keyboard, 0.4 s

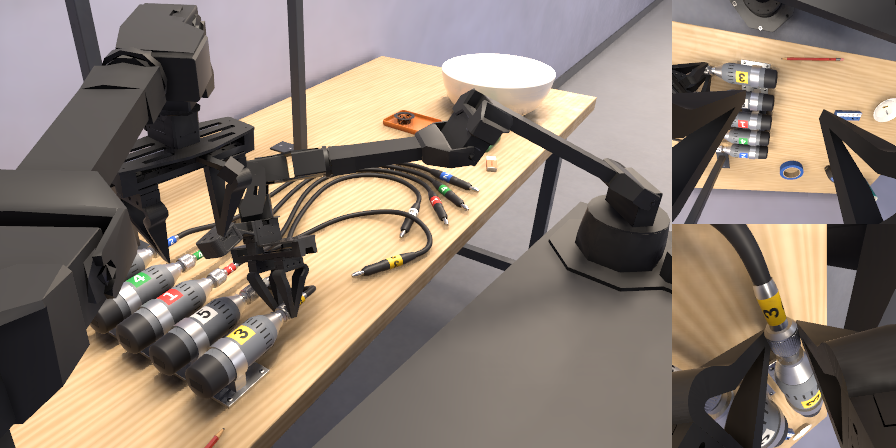R -77 566 678, 19 86 -47, 73 -45 -52, 24. L -147 329 510, -4 100 -2, -66 -4 -75, 66. Camera 613, 0 53 85, 100 0 0

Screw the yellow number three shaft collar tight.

R> a1 f5 w5 i2 j3 z12
